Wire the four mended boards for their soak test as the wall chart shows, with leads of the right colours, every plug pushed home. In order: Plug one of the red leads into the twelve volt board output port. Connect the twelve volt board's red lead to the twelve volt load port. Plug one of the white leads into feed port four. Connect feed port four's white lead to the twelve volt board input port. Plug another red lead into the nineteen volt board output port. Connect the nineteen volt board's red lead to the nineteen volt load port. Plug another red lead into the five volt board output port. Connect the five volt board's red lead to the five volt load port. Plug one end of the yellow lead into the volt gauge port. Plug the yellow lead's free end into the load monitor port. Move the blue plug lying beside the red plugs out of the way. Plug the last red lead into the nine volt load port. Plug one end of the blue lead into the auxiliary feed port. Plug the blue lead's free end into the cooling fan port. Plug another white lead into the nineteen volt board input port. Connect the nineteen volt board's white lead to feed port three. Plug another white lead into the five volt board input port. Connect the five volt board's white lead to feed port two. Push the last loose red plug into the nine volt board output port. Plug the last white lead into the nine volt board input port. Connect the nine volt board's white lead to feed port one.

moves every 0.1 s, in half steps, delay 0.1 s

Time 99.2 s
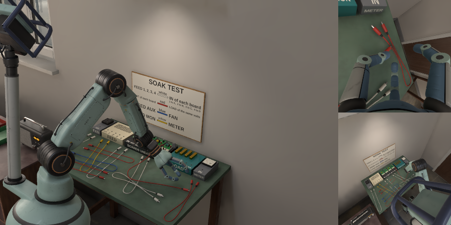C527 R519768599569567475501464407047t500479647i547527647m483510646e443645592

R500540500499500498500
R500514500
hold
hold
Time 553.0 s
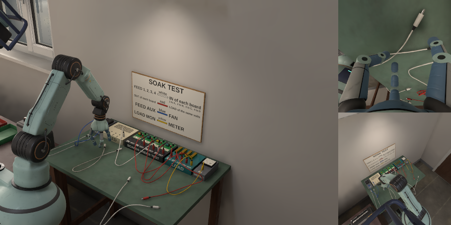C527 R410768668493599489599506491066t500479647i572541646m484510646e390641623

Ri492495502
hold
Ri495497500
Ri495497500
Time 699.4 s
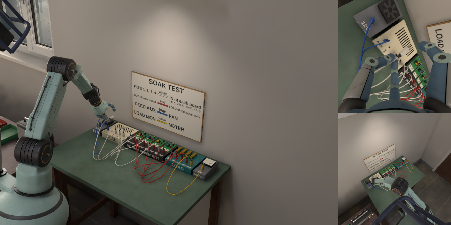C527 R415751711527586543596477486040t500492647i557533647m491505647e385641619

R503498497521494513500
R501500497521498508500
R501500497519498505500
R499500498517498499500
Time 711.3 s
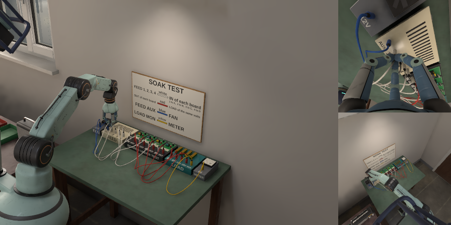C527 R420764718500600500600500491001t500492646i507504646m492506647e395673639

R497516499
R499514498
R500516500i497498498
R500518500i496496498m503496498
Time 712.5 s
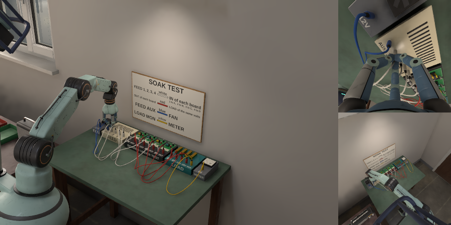C527 R419765718500600500600500491000t500493647i506503646m492507647e395674640

hold
R499520498t500500498i499500499m503495497
Rt500501498m505492496
Rt500501497i498499498m507489494
Rt500503498m508487494
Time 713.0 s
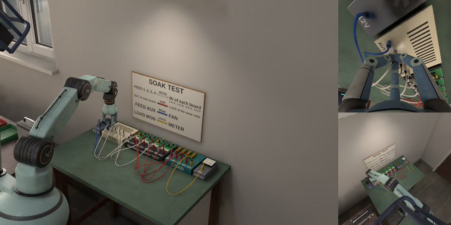C527 R419766718500600500600500491000t500492645i507503645m492506646e395674640

Rt500505498i496499499m507487495
Rt500506499i495500500m506487496
R498514501
R498504501
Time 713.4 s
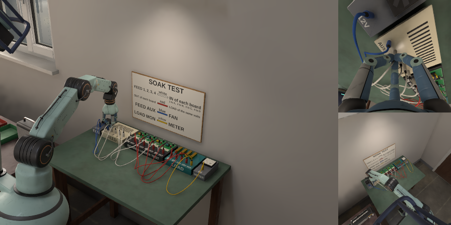C527 R419766718500600500600500491000t500491646i507502646m492505646e395674640

R499496498
R499498498t500503499i498501499m503498498
hold
Ri499501499m502498498
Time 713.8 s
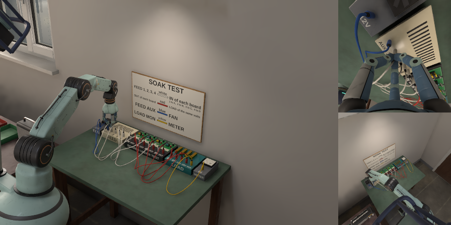C527 R419765718500600500600500491001t500491647i507503646m492505647e395673640

hold
Rt500490500i506504500m493503500
hold
Rt500489500i506504500m492503500
Ri508505501
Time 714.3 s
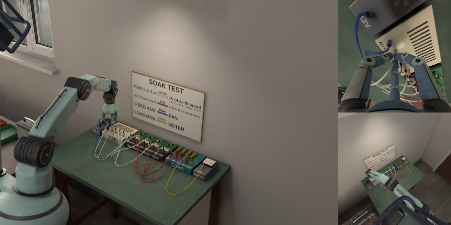C527 R419765718500600500600500491012t500485646i510506646m488507647e395673640

Rt500497500i509505501
Ri510506501
Ri510506501
Ri511506501
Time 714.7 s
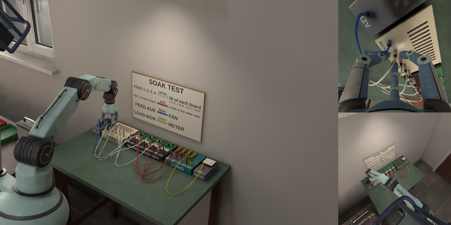C527 R419765718500600500600500491026t500479646i520511647m484509647e395673640

Ri511506501
Ri511507500
Ri511507500
Ri511506499
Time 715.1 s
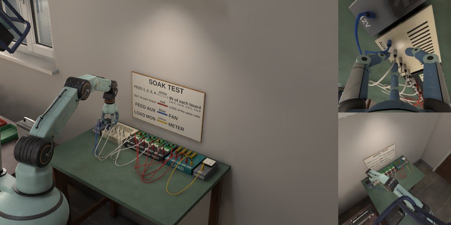C527 R419765718500600500600500491036t500479646i533519648m484509647e395673640

Ri511506499
R501494502
R507474512
R513452520
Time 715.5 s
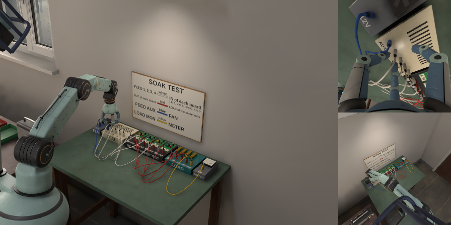C527 R419764718500600500600500491045t500479646i545526647m484509647e395673640

R515436520500502500500
R511426515
R499424498
R489428485
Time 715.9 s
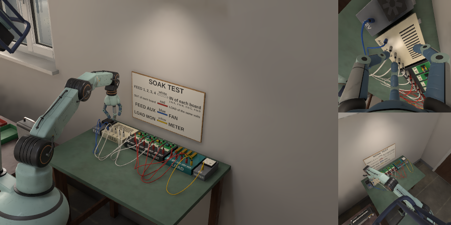C527 R422751722500600500600500490047t500479646i547527647m484509647e396675640

R483440475
R482460473500498500500
R488478483
hold
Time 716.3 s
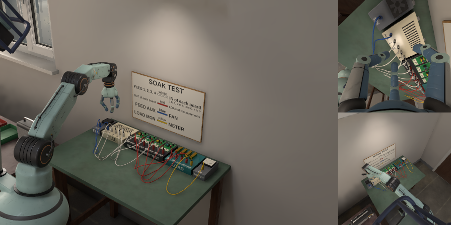C527 R419738717500600500600500491047t500479646i547527647m484509647e393663635

hold
hold
R497488473t500485500i485491500m485509500
R494474446t500474500i495497500m475515500
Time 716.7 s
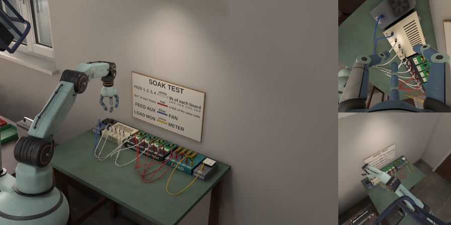C527 R419737717500600500600500491047t500479646i547527647m484509647e393662634

R493462429t500467501i508505500m467519500
R494460420t500462500i523514500m466520500
R495458417t500464499i528516499m469518499
R494458415t500478499i520512499m479512499
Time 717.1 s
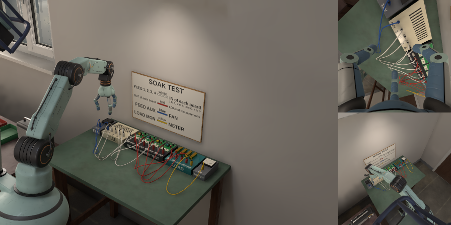C527 R417730702500600501600500491100t500442648i551529648m450529648e391646622

R491458419i511506499
R492460421t500495499
R494464431
R496472445t500499500
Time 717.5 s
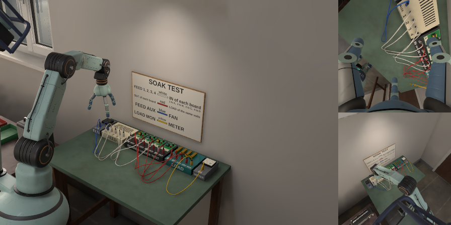C527 R415721684500600501600500491142t500419647i571541647m429541647e387632606

R498486470
hold
hold
hold
